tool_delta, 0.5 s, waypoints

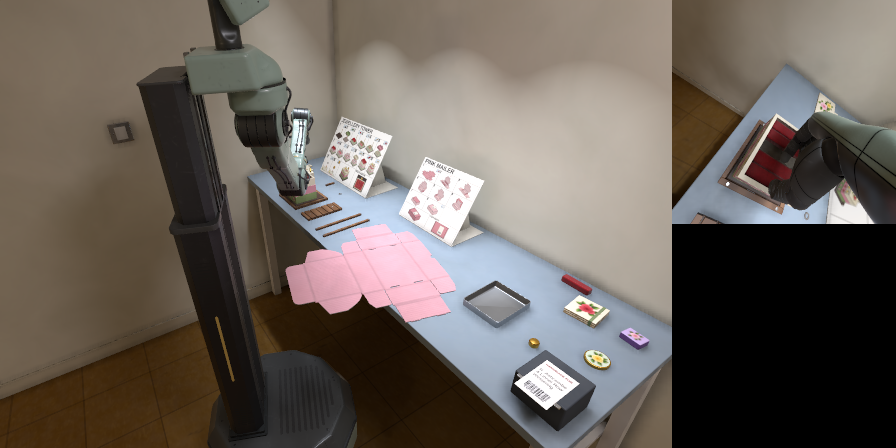R -190 683 1636, 17 95 -26, -41 31 86, 18, tips 20 30 149, 20 82 150, 8 52 90, -13 49 80. Base. Camera 824, -2 50 86, 100 5 0

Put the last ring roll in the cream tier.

R432433514495515525501t500500500i500500500m500501500r500500500
